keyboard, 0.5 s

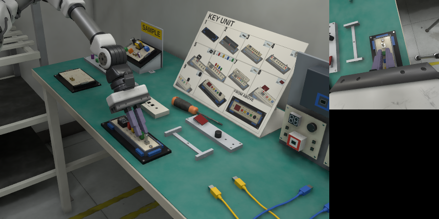R -55 555 858, 38 77 -51, -80 0 -60, 10. Base. Camera 602, 1 49 87, 100 -2 0

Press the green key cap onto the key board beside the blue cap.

> r7 z15
